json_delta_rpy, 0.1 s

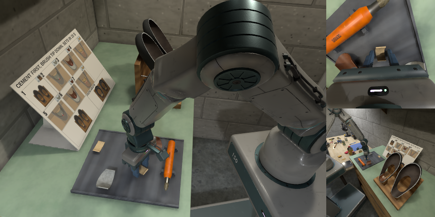R 467 -116 20, -1 0 -100, 69 72 0, 39. Camera 501 311 665, -17 -73 -66, -98 19 4

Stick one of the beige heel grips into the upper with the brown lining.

{"arm": {"grip": 0.31}}
